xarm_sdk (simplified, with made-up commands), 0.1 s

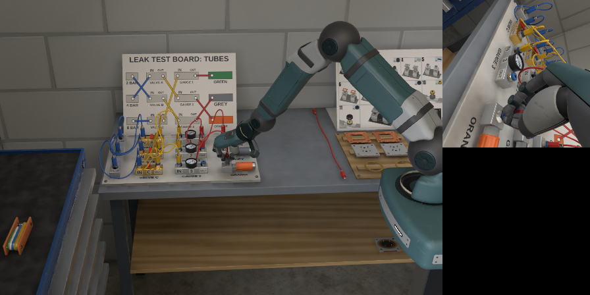R 505 -436 866, -9 -37 -92, 95 -31 3, 0, tips 15 41 123, 22 48 123, 5 60 125. Base. Camera 627 1034 1797, -6 -85 -52, -100 7 0
arm.set_servo_cartesian([504.6, -435.5, 865.6, 178.1, 22.3, 71.3])
arm.set_gripper_position(0)
arm.move_thumb(14.9, 40.8, 122.9)
arm.move_index(22.5, 48.3, 122.8)
arm.move_middle(5.4, 60.5, 124.7)
base.move(0.0, 0.0, 0.0)

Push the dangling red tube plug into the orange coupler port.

arm.set_servo_cartesian([503.5, -435.1, 855.1, 178.8, 22.0, 71.5])
arm.move_thumb(18.0, 64.5, 112.0)
arm.move_index(21.0, 42.7, 120.0)
arm.move_middle(5.2, 46.0, 118.7)
